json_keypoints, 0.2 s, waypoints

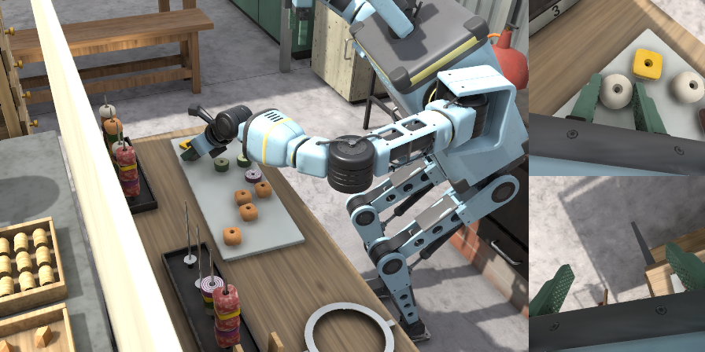R 363 -231 236, 0 0 -100, 0 100 0, 110. L 705 35 32, 48 -53 -70, -73 -68 1, 37. Base. Camera 771 1260 848, -17 -79 -59, -98 20 2
{"right": {"points": [363.3, -231.2, 356.5, 363.3, -296.2, 236.5, 363.3, -166.2, 236.5]}, "left": {"points": [646.9, 98.5, 116.5, 683.7, 16.2, 32.4, 725.4, 54.7, 32.1]}, "base": [0.0, 0.0, 0.000]}

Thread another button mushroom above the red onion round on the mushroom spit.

{"left": {"points": [646.9, 98.9, 128.0, 684.2, 17.0, 43.9, 725.1, 54.9, 43.6]}, "base": [0.2, 0.0, 0.000]}
